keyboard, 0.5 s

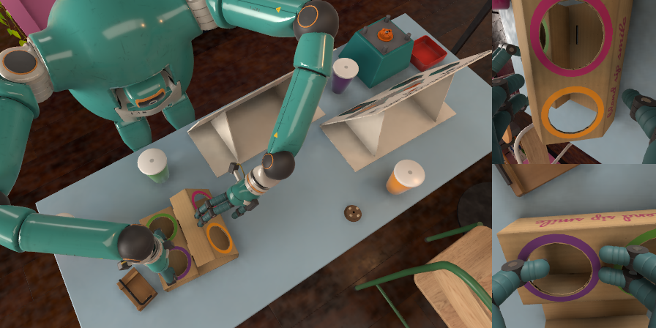R -212 894 148, 4 100 3, -43 -1 90, 45, tips 0 -32 130, 12 31 130, -12 31 131. L -76 836 247, -60 75 -28, 70 66 28, 102, tips 0 60 146, 12 -59 147, -12 -59 147. Base. Camera 1706, -1 90 43, 100 1 0

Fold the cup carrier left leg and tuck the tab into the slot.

R> z3 L> a20 f22 s8 i1 q2 j1
